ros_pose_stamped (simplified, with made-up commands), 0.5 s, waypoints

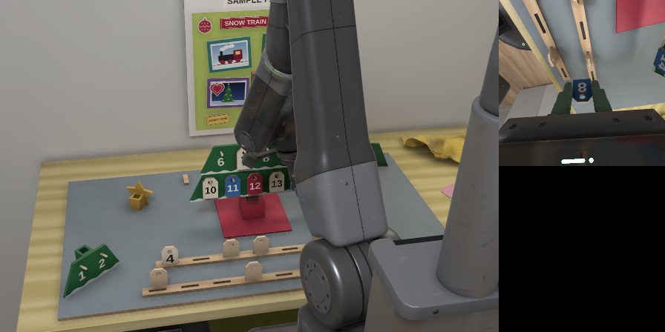R 407 -57 125, -5 -34 -94, 99 -15 0, 30. Base. Camera -545 274 838, 83 -17 -53, -19 -98 1
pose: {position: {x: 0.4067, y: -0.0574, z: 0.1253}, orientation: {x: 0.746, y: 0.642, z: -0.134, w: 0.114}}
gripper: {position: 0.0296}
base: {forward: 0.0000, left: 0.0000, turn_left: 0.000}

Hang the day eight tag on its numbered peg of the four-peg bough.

pose: {position: {x: 0.4459, y: -0.0189, z: 0.1610}, orientation: {x: 0.400, y: 0.901, z: -0.069, w: 0.155}}
gripper: {position: 0.0000}
